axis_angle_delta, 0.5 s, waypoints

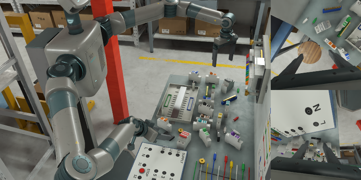R 458 -146 51, 41 58 -71, -81 58 0, 64. L 731 434 112, 0 0 -100, -77 -64 0, 114. Base. Camera 624 -988 977, -25 76 -61, 97 24 -9

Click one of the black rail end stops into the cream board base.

right position: 1.7 2.4 -3.0; rotation: 0.00 0.10 1.00 0.5
left position: 0.0 0.0 0.0
base: 0.0 0.0 0.0
